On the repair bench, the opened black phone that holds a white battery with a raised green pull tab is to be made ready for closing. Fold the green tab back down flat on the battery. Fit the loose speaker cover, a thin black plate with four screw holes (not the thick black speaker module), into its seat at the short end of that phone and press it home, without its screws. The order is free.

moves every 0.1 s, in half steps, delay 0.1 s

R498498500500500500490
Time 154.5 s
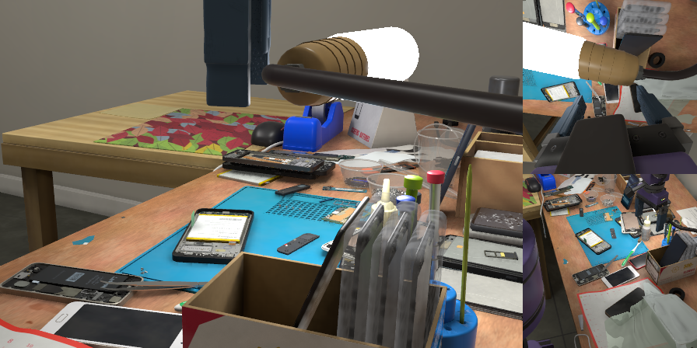C516 R496515370500600500488500401094e463402381

R492500512500494500500
R484504532500486500481
R477514558500478500500
R475528582500470498490
R475540596500466500500
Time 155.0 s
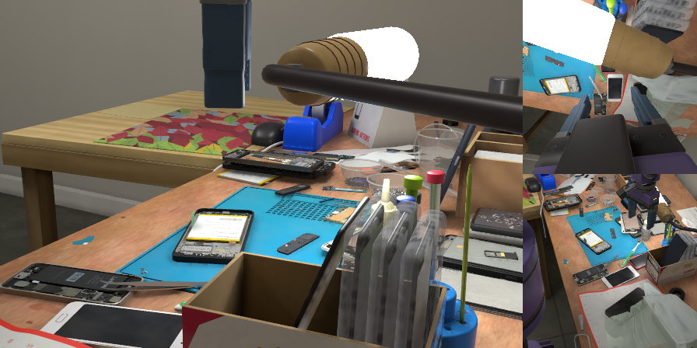C516 R491519382500600500504500400066e463402389

R487544596500464500489
R493552594500464500500
R501554590502464500489
R509556586502464500500
R517562580502464500490
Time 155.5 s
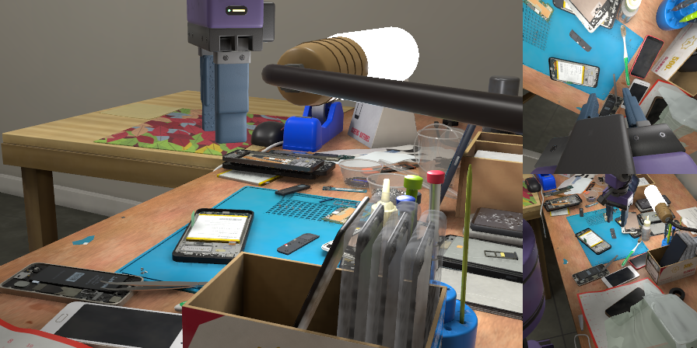C516 R491533407500600499537500407046e470414408

R525568574502464500500
R535570567500464498489
R543568555500464498500
R545562541502464498500
R546552523502466496500
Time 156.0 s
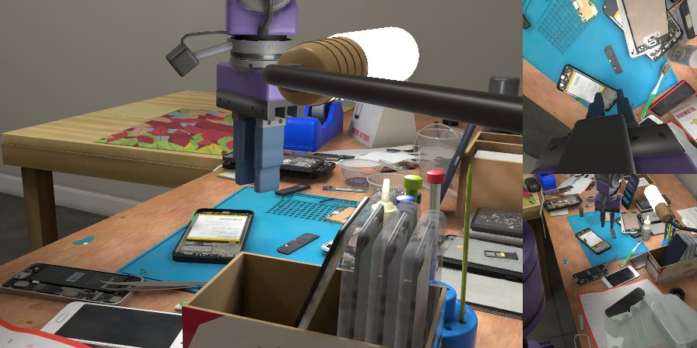C516 R501553424499600500567500425026e479433422

R538542509502470498500
R534528502502476498500
R526520500500482498500
R518512496500488496500
R508504496500494498500
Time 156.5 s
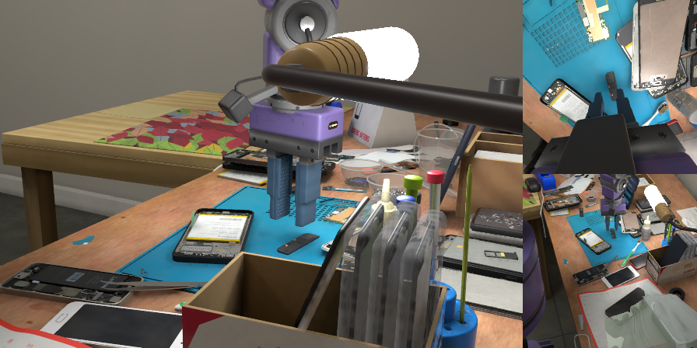C516 R509561426500600500581500441026e483443423

R502500496
R500498498
hold
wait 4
R498494498
R496494498
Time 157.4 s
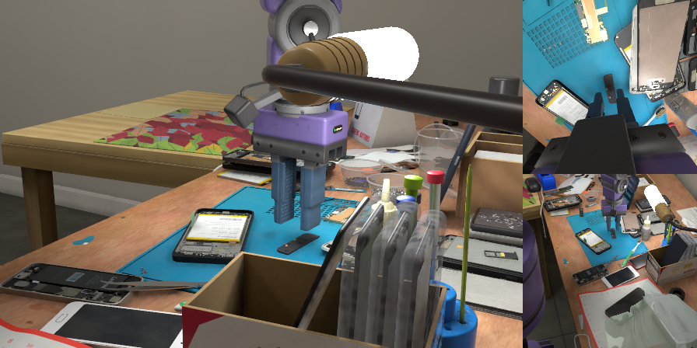C516 R510562426500600500581500441026e483444423

hold
R498496498500498500500
hold
hold
R498504498
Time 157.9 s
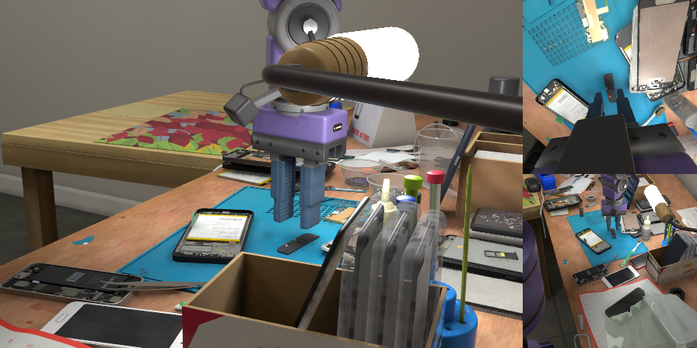C516 R509561426500600500582500442026e483443423

R500512498
R500518498
R500520498
R498518500502500498500
R498514500
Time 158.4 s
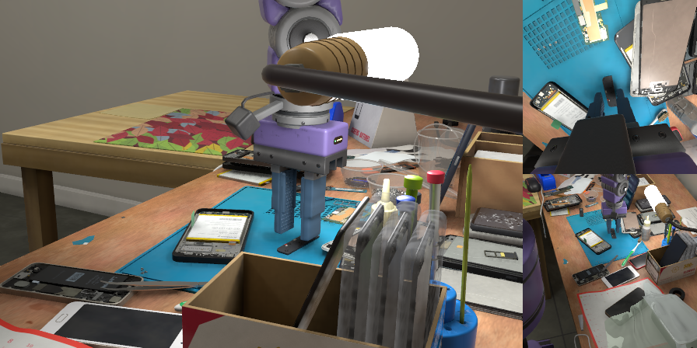C516 R510566426500600500582500442026e483448423

R500508498
R500502498
R500500498
hold
hold
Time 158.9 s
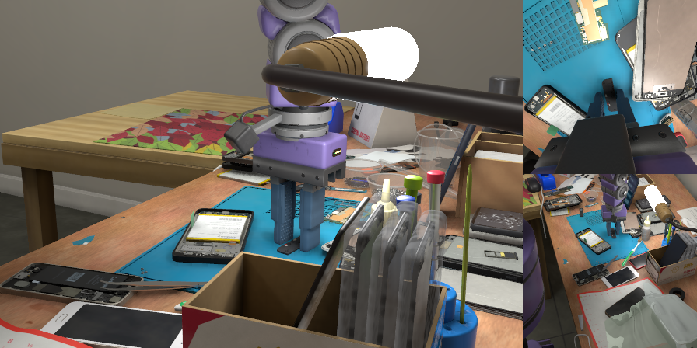C516 R510568426500600500582500442025e484450423

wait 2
R500500498500498500497
hold
R498500500500500500497
hold
R498500500500500500497
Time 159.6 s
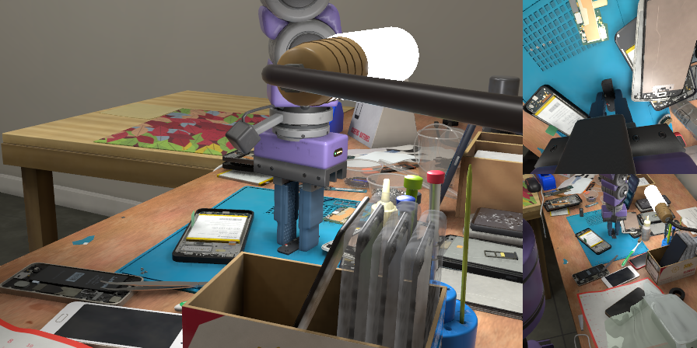C516 R510568426500600500582500442020e484450423

hold
hold
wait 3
R492486504
R486470510502502500500
R476462522502514500500
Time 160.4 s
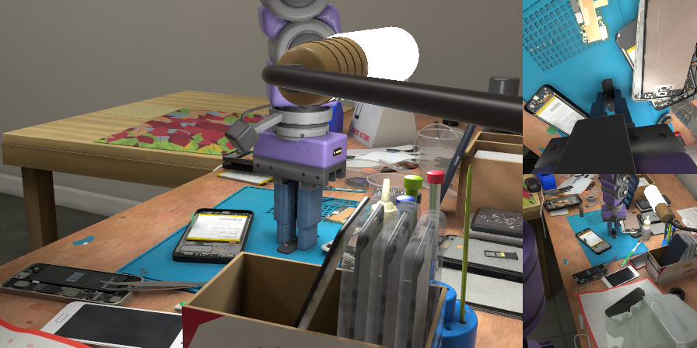C516 R509566426500600500582500442018e483447423

R462468533500526500500
R455476541500540500500
R455480543500552500500
R449490541500556502500
R453496543502556502500
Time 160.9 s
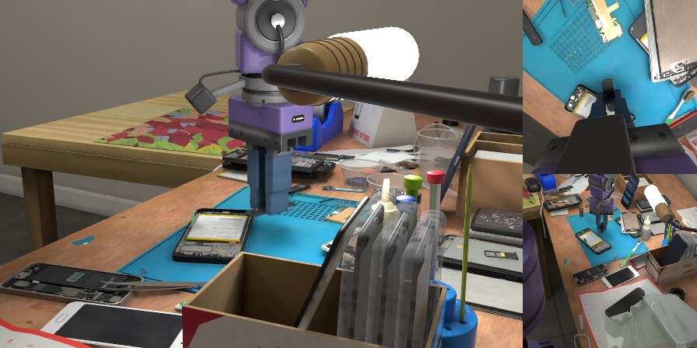C516 R499560436501600500557500418018e477439434

R455500539502556502500
R459504535500556502500
R470508528500552500500
R478510522502546500500
R484510514502536500500
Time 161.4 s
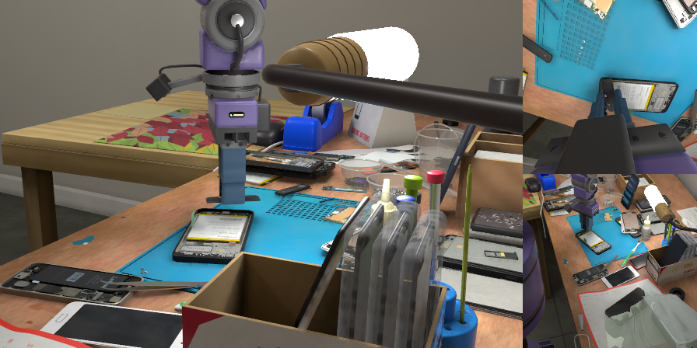C516 R488562446500600500505500400018e473440443

R490508506500524500500
R494506502500514500500
R496502500502508500500
R498500498
hold
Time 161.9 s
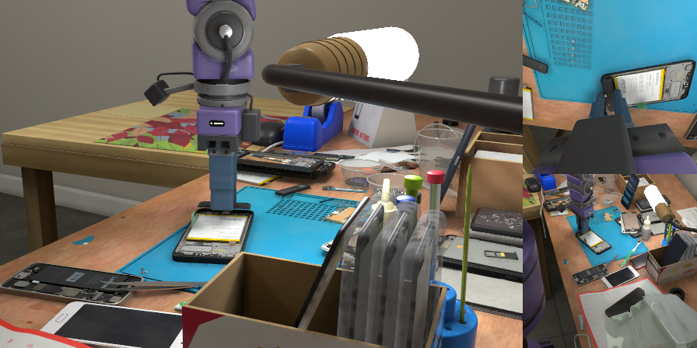C516 R487564448500600501492501400018e473442444

hold
hold
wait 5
R498500498
R498504498
R498504500
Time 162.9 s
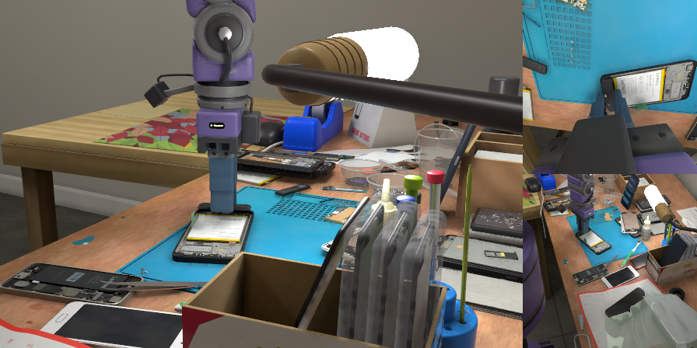C516 R487565447500600501492501400018e473443444

R498502500
R498502498
hold
hold
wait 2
R498498500500500500505
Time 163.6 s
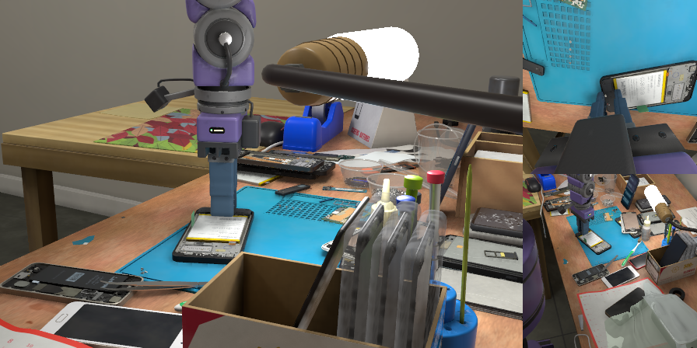C516 R487566447500600501492501400018e473444444

hold
hold
hold
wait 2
R498496498500500500493
R498494496500500500477
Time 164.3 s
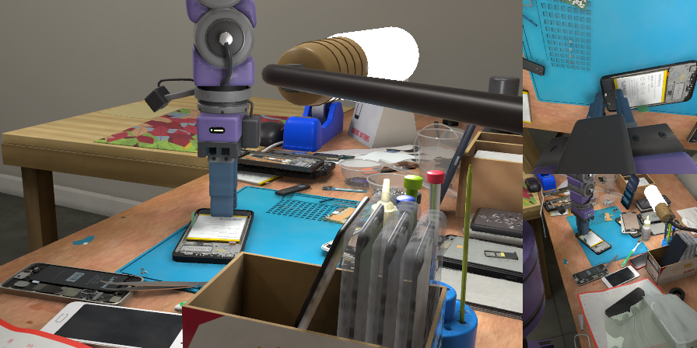C516 R487566448500600500492500400017e473444444

hold
hold
hold
hold
R498500498
R498502498
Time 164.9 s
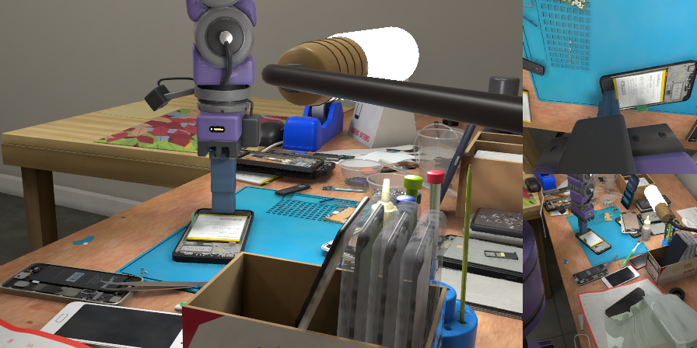C516 R487566447500600500492500400000e473444444

R500504500
R498504500
R500506500
R500508498
hold
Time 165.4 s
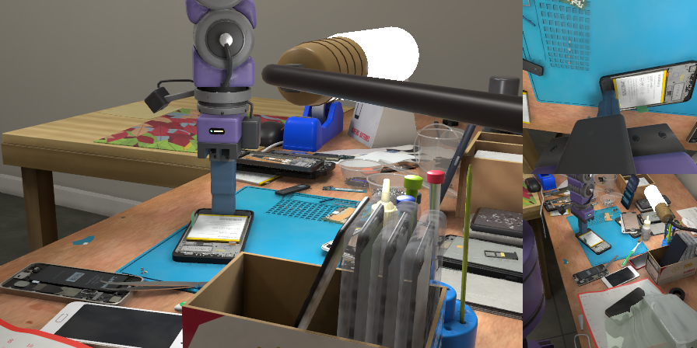C516 R487566447500600500492500400000e473444444

hold
R498496498
R492486498
R472482492
R452484485
